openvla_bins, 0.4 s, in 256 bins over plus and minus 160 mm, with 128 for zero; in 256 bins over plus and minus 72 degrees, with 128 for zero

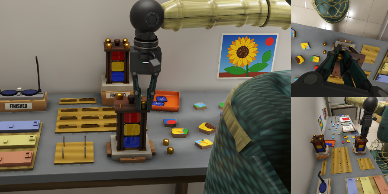R -4 9 1115, -3 92 39, -100 -2 -4, 16. Base. Camera 1426, 3 -92 -40

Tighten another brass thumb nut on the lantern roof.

128 128 128 125 202 161 17 128 128 128
